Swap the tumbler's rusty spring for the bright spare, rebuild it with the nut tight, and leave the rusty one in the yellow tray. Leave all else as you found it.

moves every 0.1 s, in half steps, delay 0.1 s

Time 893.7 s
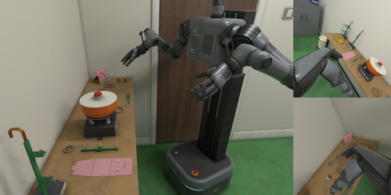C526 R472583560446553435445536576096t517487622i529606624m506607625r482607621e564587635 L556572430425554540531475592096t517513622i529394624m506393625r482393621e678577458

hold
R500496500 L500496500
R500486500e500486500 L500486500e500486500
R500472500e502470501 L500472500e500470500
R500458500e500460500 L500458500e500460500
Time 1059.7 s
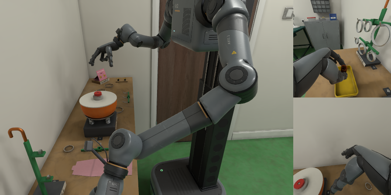C526 R444571496481582446406500533096t517487622i529606623m506607625r487540566e532555583 L465622318443581486476500597006t516470623i525439624m506455563r486458556e567548369

L494542498
L498538499
L502532501
L502518501
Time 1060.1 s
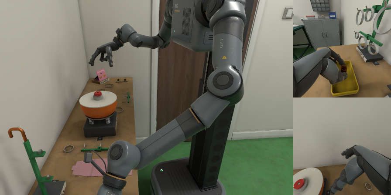C526 R444571496481582446406500533096t517487622i529606623m506607625r487540566e532555583 L464631317443581485475500597006t516470623i525439624m506455563r486458556e561553374

hold
hold
L500500500500498500500t502493499i499507498
L500500500500496500500t501498500i500502500
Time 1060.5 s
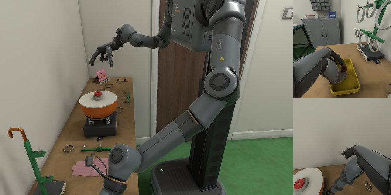C526 R444571496481582446406500533096t517487622i529606623m506607625r487540566e532555583 L464633317443581485475500597006t516470623i525439624m506455563r486458556e560554375

L500500500500496500500t500501500i500499500
L500500500500496500500t500501500i500499500
L500500500500496500500t500502500i500499500
L500496500500496500500t500502500i500498500
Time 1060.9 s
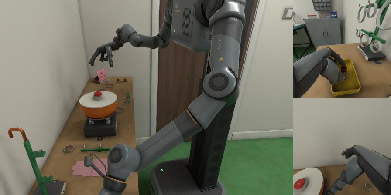C526 R444571496481582446406500533096t517487622i529606623m506607625r487540566e532555583 L464633317443581484473500596009t516472623i525437625m506455563r486458556e559554376

L502480501t500506500i501494500m500500502r500501502
L506462502t500509500i501489500m500501506r500501505e525480475
L512444503t500508500m500502507r500501505
L515432504m500501507r500501505
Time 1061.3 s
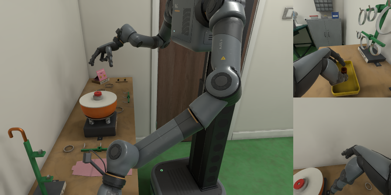C526 R444571496481582446406500533096t517487622i529606623m506607625r487540566e532555583 L465629317444581483471500596017t516477623i526431625m506456566r487458558e562552373

L522420504i500498500m500500505r500501505
L528410503i500499500m500499504r500501505e555450463
L534408503e555442463
L536414503e552444468
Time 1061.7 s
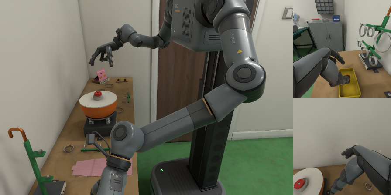C526 R444571496481582446406500533096t517487622i529606623m506607625r487540566e532555583 L469612318443581483471500596024t516482623i526425625m506456574r487460565e572544366

L529434501e539456479
L518454501e524466486
L508476500e510482492
hold
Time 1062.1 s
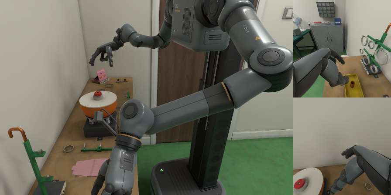C526 R444571496481582446406500533096t517487622i529606623m506607625r487540566e532555583 L476598319443581483471501596025t516482623i526425625m506456575r487460566e581534361

hold
hold
hold
hold
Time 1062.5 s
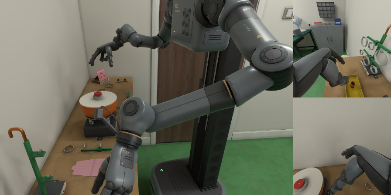C526 R444571496481582446406500533096t517487622i529606623m506607625r487540566e532555583 L476597319444581483471501596025t516482623i526425625m506456575r487460566e582533361

hold
hold
hold
hold
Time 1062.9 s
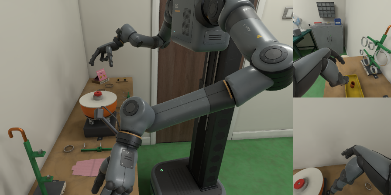C526 R444571496481582446406500533096t517487622i529606623m506607625r487540566e532555583 L476597319444581483471501596025t516482623i526425625m506456575r487460566e582534361

hold
hold
hold
hold
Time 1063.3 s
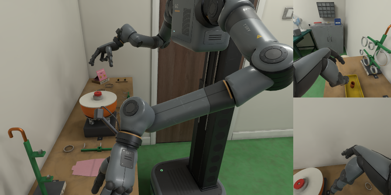C526 R444571496481582446406500533096t517487622i529606623m506607625r487540566e532555583 L476597319444581483471501596025t516482623i526425625m506456575r487460566e582534361

done
